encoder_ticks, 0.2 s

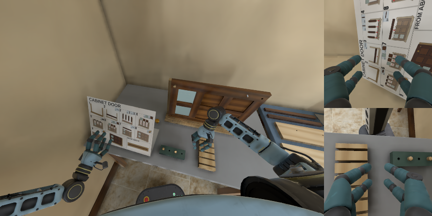R joints 6 51 -24 106 73 -97 -40, 322 -253 853, -33 30 -89, 39 91 15, 24, tips 19 -20 131, 19 20 131, -19 20 131, -19 -20 131. L joints 51 75 -121 115 89 65 -32, 412 247 936, 92 -38 0, 0 0 -100, 66, tips 18 41 131, 19 -41 131, -19 -41 131, -19 41 131. Torso joints 768. Base. Camera 128 -12 1463, 63 -10 -77, -16 -99 0
2121,2627,1772,3258,2884,940,1598,24,19,-20,131,19,20,131,-19,20,131,-19,-20,131,2625,2899,676,3353,3066,2789,1683,66,18,41,131,19,-41,131,-19,-41,131,-19,41,131,768,0,0,2048

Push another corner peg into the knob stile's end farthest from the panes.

2086,2581,1826,3217,2986,963,1703,24,19,-20,131,19,21,131,-19,20,131,-19,-20,131,2624,2899,676,3353,3066,2790,1683,66,18,41,131,19,-41,131,-19,-42,131,-19,41,131,767,0,0,2048
